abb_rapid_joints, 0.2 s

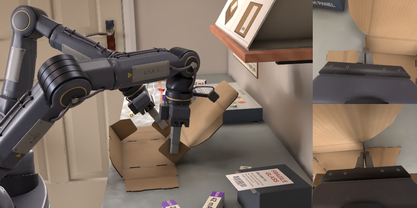R joints -6 44 25 60 -32 96 30, 539 -112 50, -13 0 -99, -1 -100 1, 6. L joints -39 21 -17 103 -41 37 46, 533 99 49, 57 -1 -82, -1 -100 0, 2. Torso joints 288. Base. Camera 402 -1260 483, 8 96 -26, 99 -10 -5
T_ROB_R: MoveAbsJ [-5.6,43.9,25.4,59.5,-31.9,96.0,30.0], vmax, fine, tool0;
T_ROB_R: g_MoveTo 5.8;
T_ROB_L: MoveAbsJ [-38.8,20.9,-17.0,102.7,-40.6,37.0,46.0], vmax, fine, tool0;
T_ROB_L: g_MoveTo 2.1;
Set_torso [287.7];
Set_base [0.0,0.0,0.0];

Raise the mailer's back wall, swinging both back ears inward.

T_ROB_R: MoveAbsJ [-5.5,44.2,25.3,59.6,-32.0,95.6,30.1], vmax, fine, tool0;
T_ROB_R: g_MoveTo 0.0;
T_ROB_L: MoveAbsJ [-38.6,21.2,-17.0,102.6,-40.6,36.8,46.1], vmax, fine, tool0;
T_ROB_L: g_MoveTo 0.0;
